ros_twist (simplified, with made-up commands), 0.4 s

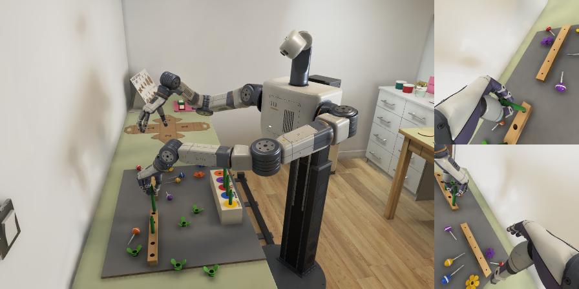R 470 -450 280, 0 0 -100, 100 0 0, 96, tips 15 -12 123, 21 106 124, 4 106 125, -13 107 122, -28 104 102. L 636 -184 136, 0 0 -100, -50 87 0, 6, tips 15 -35 125, 24 -55 125, 6 -56 126, -10 -41 60, -22 -41 54. Base. Camera 1101 789 806, -57 -71 -41, -78 62 1

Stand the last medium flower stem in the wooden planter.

right_twist: {linear: {x: 0.000, y: 0.000, z: 0.000}, angular: {x: 0.00, y: 0.00, z: 0.00}}
right_gripper: {position: 0.096}
right_thumb: {thumb_x: 0.000, thumb_y: 0.000, thumb_z: 0.000}
right_index: {index_x: 0.000, index_y: 0.000, index_z: 0.000}
right_middle: {middle_x: 0.000, middle_y: 0.000, middle_z: 0.000}
right_ring: {ring_x: 0.000, ring_y: 0.000, ring_z: 0.000}
right_little: {little_x: 0.000, little_y: 0.000, little_z: 0.000}
left_twist: {linear: {x: -0.102, y: 0.007, z: 0.102}, angular: {x: 0.00, y: 0.01, z: -0.29}}
left_gripper: {position: 0.000}
left_thumb: {thumb_x: 0.000, thumb_y: 0.000, thumb_z: 0.000}
left_index: {index_x: 0.000, index_y: 0.000, index_z: 0.000}
left_middle: {middle_x: 0.000, middle_y: 0.000, middle_z: 0.000}
left_ring: {ring_x: 0.000, ring_y: 0.000, ring_z: 0.000}
left_little: {little_x: 0.000, little_y: 0.000, little_z: 0.000}
cmd_vel: {linear: {x: 0.000, y: 0.000}, angular: {z: 0.000}}
